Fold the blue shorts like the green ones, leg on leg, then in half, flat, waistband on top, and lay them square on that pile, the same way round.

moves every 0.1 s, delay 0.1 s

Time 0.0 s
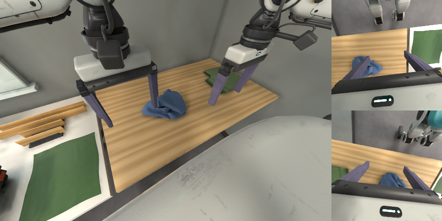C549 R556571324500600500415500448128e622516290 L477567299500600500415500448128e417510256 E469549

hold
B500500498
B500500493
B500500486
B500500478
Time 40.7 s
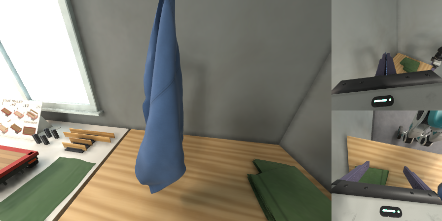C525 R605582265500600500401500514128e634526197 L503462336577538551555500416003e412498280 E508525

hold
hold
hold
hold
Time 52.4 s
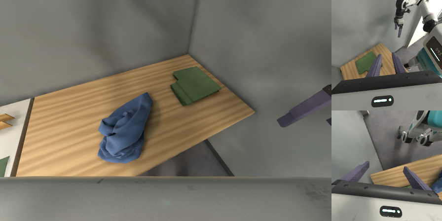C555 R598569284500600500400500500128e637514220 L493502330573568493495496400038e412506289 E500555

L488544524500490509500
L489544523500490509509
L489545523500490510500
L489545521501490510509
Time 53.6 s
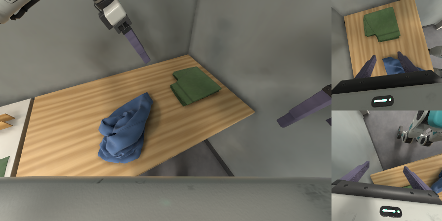C555 R598569284500600500400500500128e637514220 L479562356535592518539503408080e405521291 E500555

L492548508494497511500
L492548507494498511500
L492548506494498511500
L493548506494497511500
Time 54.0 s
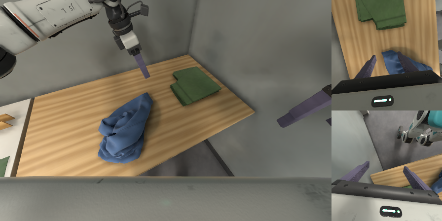C555 R598569284500600500400500500128e637514220 L475584359519598510543501410080e413527295 E500555

L494546505495497511500
L495541503496498510500
L496533502496499507500
L497524501497499505500
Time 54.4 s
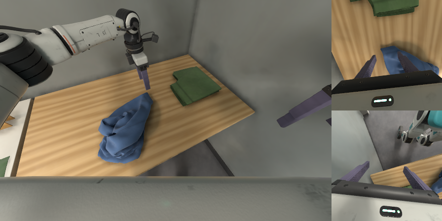C555 R598569284500600500400500500128e637514220 L473603361504600502546500411080e424533299 E500555

L499512501499499503500
L500503501
L500500500
hold
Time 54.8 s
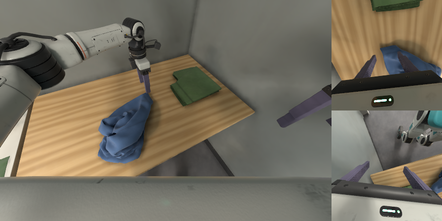C555 R598569284500600500400500500128e637514220 L472608361500600500547500412080e429536300 E500555

E502500
E518498
E545494
E570490
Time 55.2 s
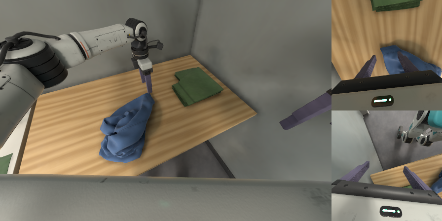C555 R600569280500600500400500504128e636514215 L478608362500600500543500410080e432536303 E502555

E579489
E565491
hold
hold
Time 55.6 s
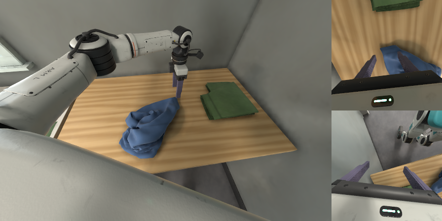C552 R611570247500600500406500533128e626515174 L519609363500600500514500401080e457537320 E520552

hold
hold
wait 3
L499504501
L499508503
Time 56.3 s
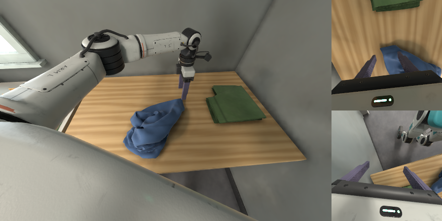C552 R612570243500600500407500537128e624515170 L524609362500600500511500401080e461537321 E522552

L498512504500499500500
L498516504500498500500
L498518504
L498519503501499500500
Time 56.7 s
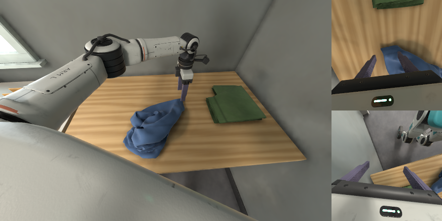C552 R612570243500600500407500537128e624515170 L523614363500600500512500401080e461540321 E522552

L499519502501499500500
L499519502500499500500
L500519500500499500500
L501517500
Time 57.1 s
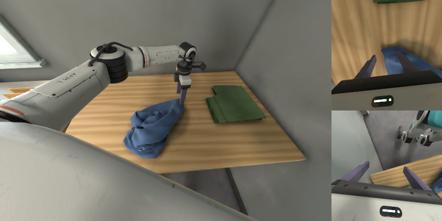C552 R612570243500600500407500537128e624515170 L522623364500600500514500401080e462544320 E522552

L500513500
L500509500
L500505500
hold
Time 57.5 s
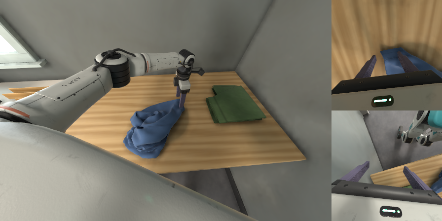C552 R612570243500600500407500537128e624515170 L522629364500600500514500401080e463547320 E522552

hold
hold
L500501500
L500503500
L500505500
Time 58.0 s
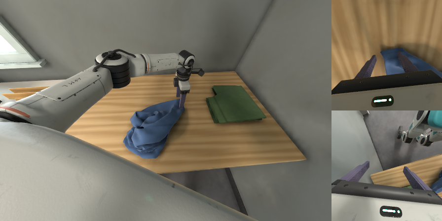C552 R612570243500600500407500537128e624515170 L522629364500600500514500401080e463548320 E522552

L500506500
L500506500
L500506501
L500506501
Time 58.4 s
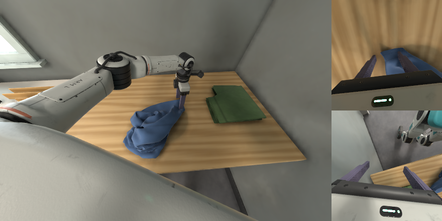C552 R612570243500600500407500537128e624515170 L522632364500600500514500401080e464549319 E522552

L500506500
L500500500500500500497
hold
hold
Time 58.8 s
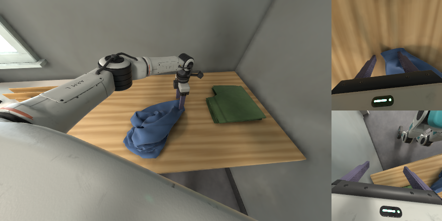C552 R612570243500600500407500537128e624515170 L522632364500600500514500401080e465549319 E522552

hold
hold
hold
L500500501501500500488
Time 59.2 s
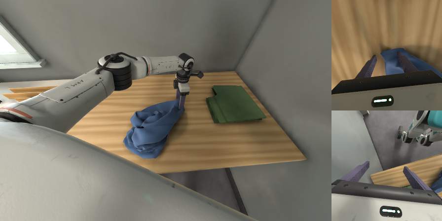C552 R612570243500600500407500537128e624515170 L522632364500600500514500401077e464549319 E522552

hold
L500501500500500500500
L500502500
L500503500500500500486
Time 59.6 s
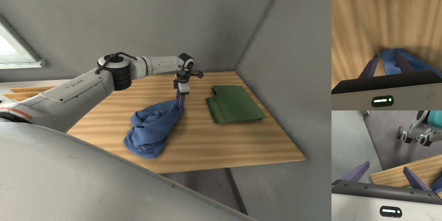C552 R612570243500600500407500537128e624515170 L522632364500600500514500401065e464549319 E522552

hold
hold
L500503501
L500504501500500500490
L500504501501500500490
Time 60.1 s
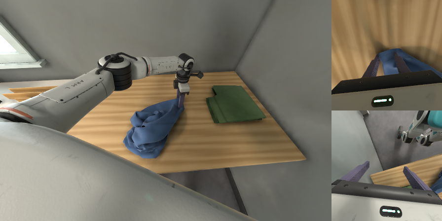C552 R612570243500600500407500537128e624515170 L522632364500600500514500401052e465549319 E522552

L499504501501500500495
hold
L499504501500500500495
hold
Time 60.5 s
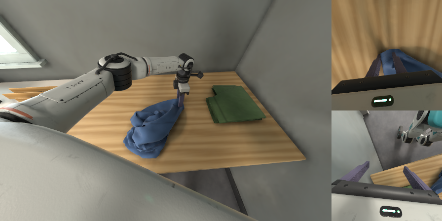C552 R612570243500600500407500537128e624515170 L522633364500600500514500401038e464549319 E522552

L499504501501500501490
L499504501501500501490
L499504501501500500495
hold
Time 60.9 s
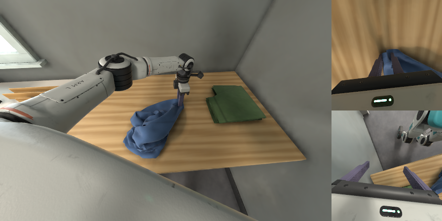C552 R612570243500600500407500537128e624515170 L522633364500600500514500401029e465549319 E522552

L499505501
hold
hold
L499504501
L499504501500500500490
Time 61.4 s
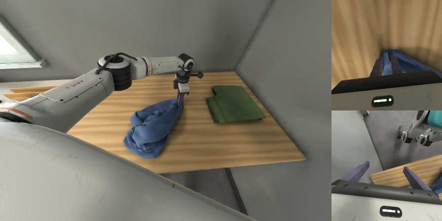C552 R612570243500600500407500537128e624515170 L522633364500600500514500401025e464549319 E522552

L499505501500500500490
L500504501501500501496
hold
L499504502501500500494
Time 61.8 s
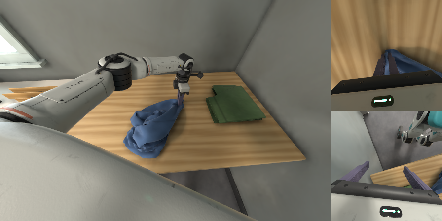C552 R612570243500600500407500537128e624515170 L522633364500600500514500401012e465549319 E522552

L499504501500500500494
L499504501500500500500
hold
hold
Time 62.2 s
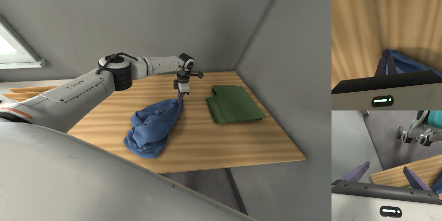C552 R612570243500600500407500537128e624515170 L522632364500600500514500401006e465549319 E522552

L499505501
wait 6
L499504501
hold
hold
L499505501
hold
hold
hold
hold
L499504501
hold
hold
L499505501
hold
hold
hold
hold
L499504501
hold
hold
L499505501
hold
hold
hold
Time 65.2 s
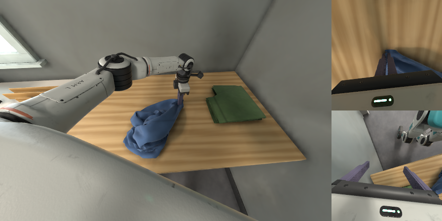C552 R612570243500600500407500537128e624515170 L522633364500600500514500401006e465549319 E522552

hold
L499504501
hold
L499505501
hold
hold
hold
hold
L499504501
hold
L499505501
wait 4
L499504501
hold
L499505501
hold
hold
hold
R498500503498502501500 L499497500
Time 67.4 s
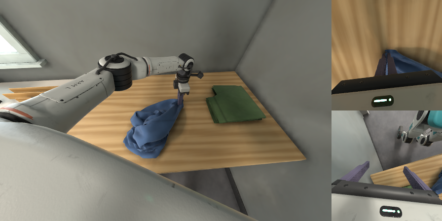C552 R612570243500600500407500537128e624515170 L522633364500600500514500401006e465549319 E522552

R495499507497505502500 L499489499
R492498510496508502500 L499479498
R489497511495510503500 L498470497500500500490
R487498514494511504500 L497466495
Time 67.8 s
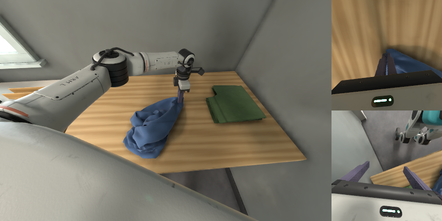C552 R609570246497600495411500545128e624509174 L522626363500600501514501401005e462547320 E522552

R487498516494512504500 L496465494500500499500
R486497517494512505500 L497465494500500497500
R486497518496511507500 L497465492500500494500
R486497519497511507500 L496466491500500493500
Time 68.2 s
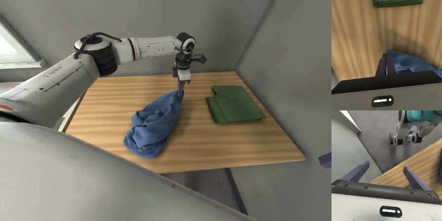C552 R603569253489598486420500560128e620495187 L521610361504600501514501401004e455539322 E522552

R486497519496511507500 L495466490500500493500
R485497519496511507500 L494466488500500493500
R486497520496511507500 L493466487501500493500
R486496521496510507500 L492466487501500493500
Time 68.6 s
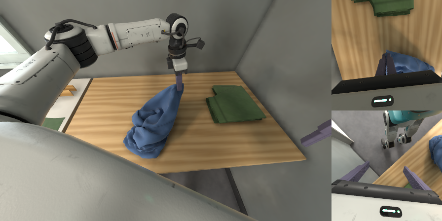C552 R596567262476595483432496573128e619490198 L518595356515599503514501401004e441533323 E522552

R486497521496510507500 L491467486500500493500
R486497521496511507500 L491468486500500493500
R486496521497511507500 L491467486500500493500
R486496520497511507500e501505517 L490467485500501493500
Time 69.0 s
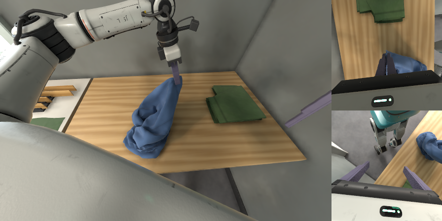C552 R590566271463591481445495583128e617489209 L514580350526596505515501401004e429529321 E522552

R486497520496511507500e504510517 L490467485501501493500
R486497521496511507500e503509517 L491466485501500493500
R486497521496511507500e502509516 L491466485500500493500
R486497520496511507500e504511514 L491466486500500493500
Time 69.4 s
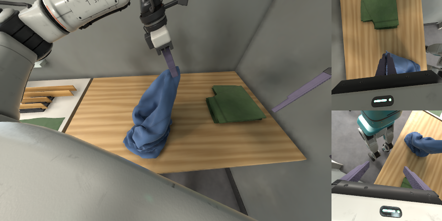C552 R584564280450585483460496592128e618492217 L510565343536593506514501401004e418526318 E522552

R486497520496511507500e502509513 L491466487500500492500
R486496519496511507500e500506512 L492466488501500492500
R486496519496511507500 L492466489501500493500
R486497519498510507500 L493464490501501493500
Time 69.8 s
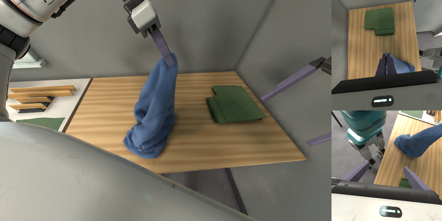C552 R577562289439578486477499597128e618495224 L506550338547588508515501401004e409523314 E522552

R486498518501510508500 L494464490501501493500
R486497518502510509500 L494464490501500492500
R486496518502510509500 L493464491500500492500e489491491
R486496519502510509500 L493464491501500492500e490493492
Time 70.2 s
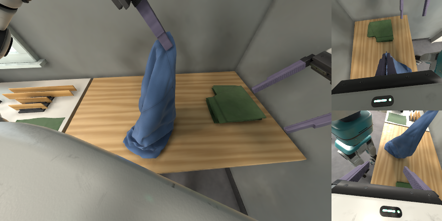C552 R571561297428570496492497600128e619498226 L503534333557582509514501401004e404521311 E522552

R486497518502509509500 L494463491501500492500e492493493
R486497518502509508500 L494463491501500493500e494493494
R487496518502510508500 L494463492501500492500
R487496517501510509500 L494463492501500492500
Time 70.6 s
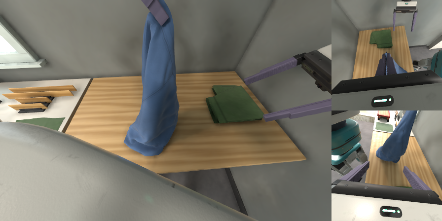C552 R565559305420560508507495600128e620501227 L500518329566574510514500401004e401517307 E522552

R487497517501510509500 L494462492501500492500
R487497517502510509500e503505499 L494463492501500492500
R487497516502509509500e502504499 L494463492501500492500
R487497517502510509500 L494462492501500492500
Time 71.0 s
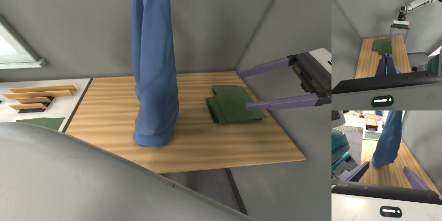C552 R559558313415548522522495597128e622504226 L497502326575566511515500401004e399514306 E522552

R487497516502510509500 L494462493501500492500
R488496516502510508500 L495462493501500492500
R488496515501509508500 L495462493501500492500
R489497514501509508500 L495464494501500493500
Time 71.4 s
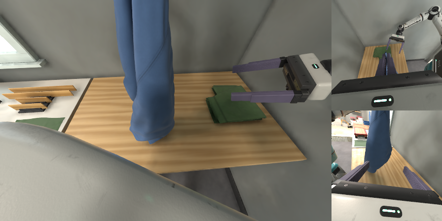C552 R553556320414537536537497593128e623507226 L495485322582556512514500401004e400511304 E522552

R490498513502508508500 L495467495501500493500
R492497510502506507500 L496474496501500494500e499492496
R494498507501505504500 L497481497501500496500
R497499504500503502500 L498490499
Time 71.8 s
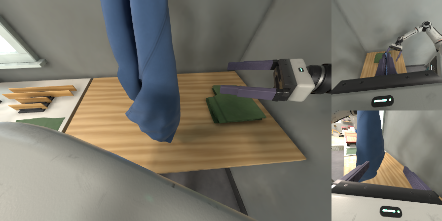C552 R549556325415527545547499588128e625512226 L493472320587549512514500401004e401507303 E522552

hold
hold
L500500500500500499500
L500499499
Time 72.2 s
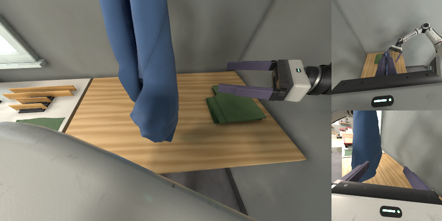C552 R548556326415526547548500588128e625513226 L492471320587548512514500401004e401506303 E522552

hold
hold
hold
hold
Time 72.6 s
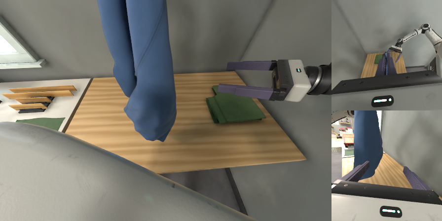C552 R548556326415526547548500588128e625513226 L493471320587547512514500401004e401506303 E522552

E499488
E497464
E494439
E493428
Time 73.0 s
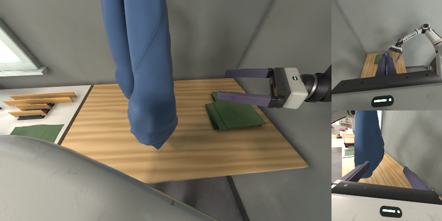C547 R548557325415526546548500588128e625515226 L492473319587547513515500401004e400508301 E521547

E494440
hold
hold
hold
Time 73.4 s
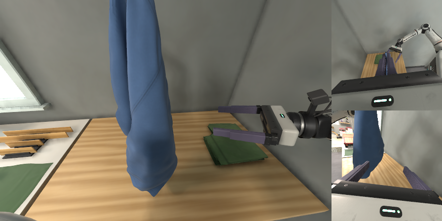C534 R546563324414526544546500589128e625521227 L490478317587547515517500401004e399514297 E520534

hold
hold
hold
hold
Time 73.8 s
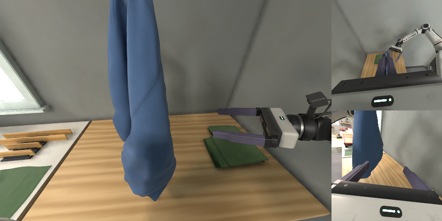C533 R545563324414526544546500589128e625521227 L490479317587547515517500401004e399514297 E520533

hold
hold
hold
hold
